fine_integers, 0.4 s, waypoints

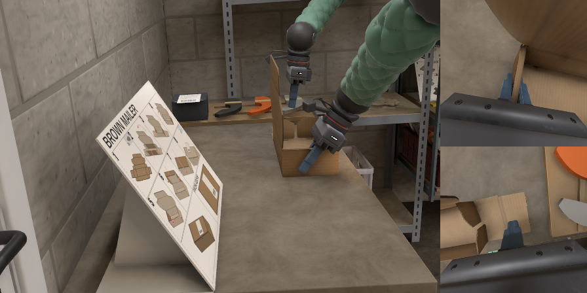R 646 -290 87, 14 0 -99, 0 -100 0, 0. L 671 96 27, 59 -1 -81, -1 -100 0, 9. Base. Camera 836 1195 463, 3 -95 -32, -100 -1 -6
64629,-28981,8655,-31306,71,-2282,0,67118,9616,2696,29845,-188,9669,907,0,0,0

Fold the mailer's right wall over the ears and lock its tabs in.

64275,-34384,4655,-31423,114,-4,0,67118,9616,2496,29920,-199,9651,39,6,-14,-7
